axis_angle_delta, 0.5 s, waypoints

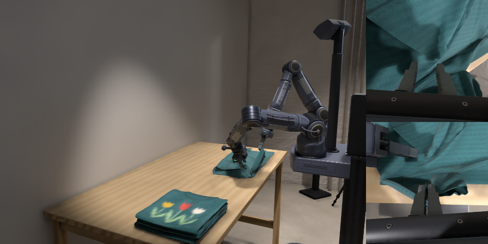R 364 18 151, 30 15 -94, 7 -99 -14, 3. L 447 81 51, -8 -62 -78, -9 -77 63, 31. Base. Camera -111 1884 604, 47 -87 -16, -88 -48 0

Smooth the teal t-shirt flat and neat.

right position: 0.0 0.0 0.0; gripper: 0.0
left position: 2.9 3.6 1.1; rotation: 0.13 0.01 0.99 14.2; gripper: 3.7
base: 0.0 0.0 0.0
